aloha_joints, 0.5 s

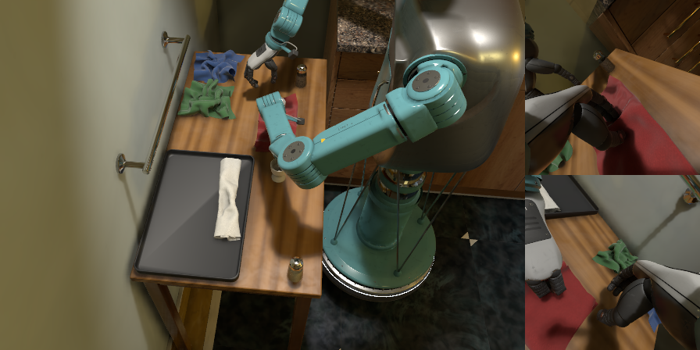R joints 98 37 -125 107 47 -47 79, 477 -160 82, -17 -5 -98, 95 25 -18, 40, tips 15 19 125, 21 75 126, 4 74 126. L joints 61 19 -90 84 72 -39 -24, 413 -43 15, 1 -3 -100, -8 100 -3, 28, tips 15 -28 123, 21 -70 125, 4 -72 124. Torso joints 304. Base. Camera 283 951 1107, 10 -58 -81, -98 -18 0
[1.071, 0.327, -1.574, 1.473, 1.249, -0.678, -0.419, 0.29, 0.015, -0.028, 0.123, 0.021, -0.070, 0.125, 0.004, -0.072, 0.124, 1.709, 0.645, -2.182, 1.868, 0.820, -0.821, 1.373, 0.42, 0.015, 0.019, 0.125, 0.021, 0.075, 0.126, 0.004, 0.074, 0.126, 0.304, 0.000, 0.000, 0.000]

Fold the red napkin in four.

[1.079, 0.328, -1.571, 1.480, 1.258, -0.697, -0.413, 0.39, 0.015, -0.021, 0.124, 0.021, -0.073, 0.125, 0.004, -0.073, 0.125, 1.709, 0.645, -2.182, 1.868, 0.820, -0.821, 1.373, 0.43, 0.015, 0.019, 0.125, 0.021, 0.075, 0.126, 0.004, 0.075, 0.126, 0.304, 0.000, 0.000, 0.000]
